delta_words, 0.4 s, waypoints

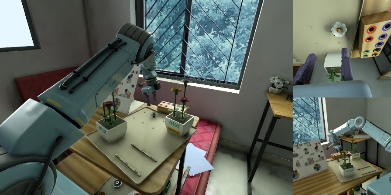R 44 338 755, 18 98 -10, 51 0 86, 60. Camera 1232, 0 40 92, 100 0 0

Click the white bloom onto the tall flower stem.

R right 12 down 60 away 19 tipnear 1 cw 1
